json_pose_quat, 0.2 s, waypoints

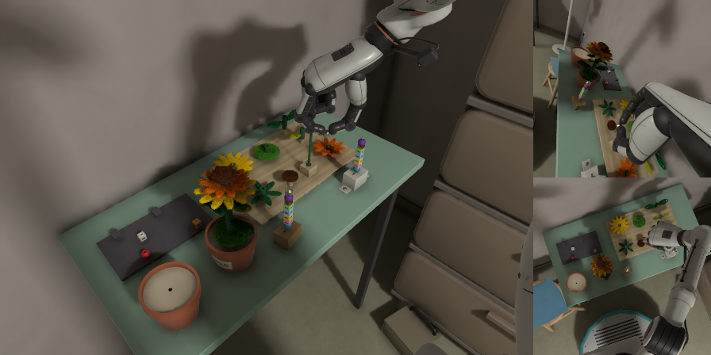R 552 -314 931, 2 3 -100, 63 78 3, 0, tips 25 51 155, 26 79 157, 9 64 89, -14 61 80, -31 60 72. Base. Camera 156 181 1368, 57 -48 -67, -65 -76 -2
{"arm": {"position": [0.552, -0.314, 0.931], "rotation": [0.004, 0.335, 0.942, 0.015], "gripper": 0.000, "thumb": [0.025, 0.051, 0.155], "index": [0.026, 0.079, 0.157], "middle": [0.009, 0.064, 0.089], "ring": [-0.014, 0.061, 0.080], "little": [-0.031, 0.060, 0.072]}, "base": [0.000, 0.000, 0.000]}

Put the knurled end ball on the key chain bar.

{"arm": {"position": [0.536, -0.355, 0.932], "rotation": [0.005, 0.402, 0.916, 0.006], "thumb": [0.026, 0.057, 0.152], "index": [0.027, 0.074, 0.154], "ring": [-0.014, 0.062, 0.079]}}
